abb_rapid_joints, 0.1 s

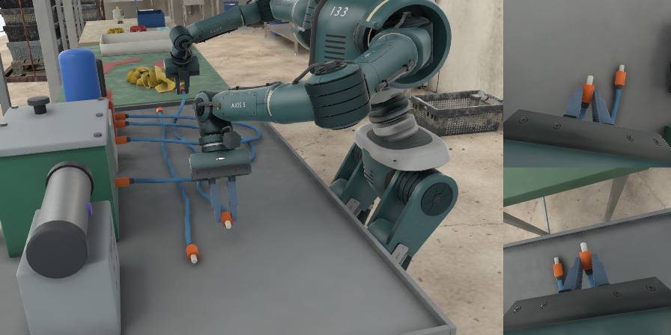R joints 105 82 -121 86 -114 77 -81, 401 -631 75, 0 -44 -90, -100 -2 0, 18. L joints 84 46 -100 108 68 -100 150, 430 280 50, 2 44 -90, 100 -6 -1, 18. Torso joints 379. Base. Camera 579 1173 518, -20 -90 -38, -97 24 -4
T_ROB_R: MoveAbsJ [105.5,82.1,-121.0,86.1,-113.7,77.3,-81.3], vmax, fine, tool0;
T_ROB_R: g_MoveTo 18.0;
T_ROB_L: MoveAbsJ [83.7,46.4,-100.3,108.1,68.3,-100.4,150.0], vmax, fine, tool0;
T_ROB_L: g_MoveTo 18.1;
Set_torso [379.3];
Set_base [0.0,0.0,0.0];

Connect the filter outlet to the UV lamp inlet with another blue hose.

T_ROB_R: MoveAbsJ [108.1,87.2,-118.3,99.2,-116.9,83.1,-82.3], vmax, fine, tool0;
T_ROB_R: g_MoveTo 0.4;
T_ROB_L: MoveAbsJ [86.4,47.6,-99.5,110.4,68.5,-101.7,142.7], vmax, fine, tool0;
T_ROB_L: g_MoveTo 0.4;
Set_base [0.0,-0.1,0.0];
